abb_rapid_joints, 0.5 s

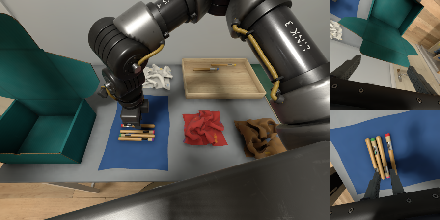R joints 113 -4 -104 115 -66 14 134, 380 16 89, 1 0 -100, 97 -26 1, 24. L joints 168 25 -129 100 -79 41 149, 470 288 466, 40 13 -91, -3 99 13, 110. Torso joints 628. Base. Head -14 55. Camera 119 -16 513, 56 -14 -82, -24 -97 0
T_ROB_R: MoveAbsJ [113.5,-3.7,-104.2,115.1,-66.1,14.4,134.1], vmax, fine, tool0;
T_ROB_R: g_MoveTo 24.0;
T_ROB_L: MoveAbsJ [167.6,24.9,-129.1,100.4,-79.0,40.9,148.9], vmax, fine, tool0;
T_ROB_L: g_MoveTo 110.0;
Set_torso [628.0];
Set_base [0.0,0.0,0.0];
Set_head [-13.9,55.1];

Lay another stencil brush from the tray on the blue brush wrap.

T_ROB_R: MoveAbsJ [115.5,10.3,-109.1,116.9,-66.5,15.0,120.4], vmax, fine, tool0;
T_ROB_L: MoveAbsJ [167.5,24.8,-129.1,100.3,-79.0,40.9,148.8], vmax, fine, tool0;
